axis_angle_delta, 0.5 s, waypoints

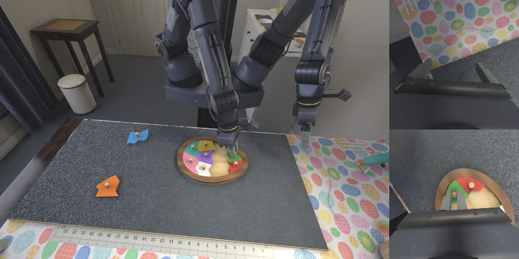R 429 84 45, 12 30 -95, 93 -38 0, 12. L 385 329 134, 16 32 -93, 91 -42 0, 110. Base. Camera 870 -42 593, -71 -4 -71, -8 100 3

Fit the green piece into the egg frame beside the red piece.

right position: 0.0 0.1 0.1; rotation: 0.49 -0.50 0.71 0.5; gripper: 2.9
left position: 0.0 0.0 0.0; rotation: 0.24 0.92 -0.29 0.4
base: 0.0 0.0 0.0
